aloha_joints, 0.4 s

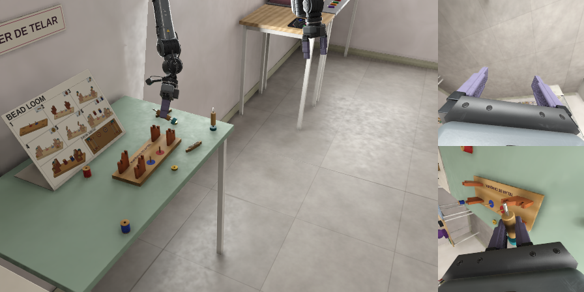R joints 34 74 -90 70 -7 -24 29, 388 -712 119, 40 -46 -79, -67 43 -60, 21. L joints 29 -9 -41 80 27 -96 16, 556 -41 301, 28 -2 -96, -2 100 -3, 94. Torso joints 776. Base. Camera 1692 -1334 952, -68 47 -57, 56 83 1
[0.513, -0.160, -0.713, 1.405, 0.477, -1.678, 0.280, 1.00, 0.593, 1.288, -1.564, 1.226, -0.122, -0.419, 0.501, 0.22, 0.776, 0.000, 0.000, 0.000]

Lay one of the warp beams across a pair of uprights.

[0.514, -0.159, -0.713, 1.406, 0.477, -1.678, 0.280, 1.00, 0.489, 1.256, -1.509, 1.059, 0.076, -0.092, 0.752, 0.00, 0.776, 0.000, 0.000, 0.000]
